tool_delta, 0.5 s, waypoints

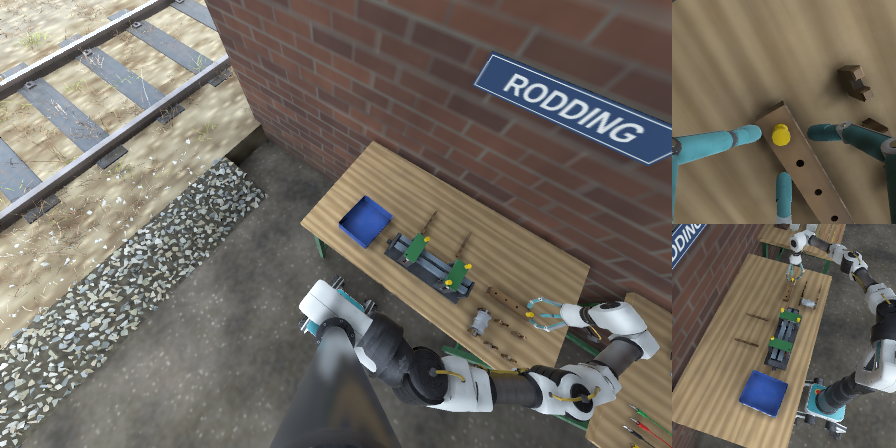R 849 1042 -10, -6 100 1, -99 -6 13, 51, tips 0 -32 200, 28 16 200, -27 16 200. Base. Camera 1119, -1 93 36, 100 1 0

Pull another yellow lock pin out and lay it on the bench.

R453594445500500500499t500500500i500500500m500500500 B500500500
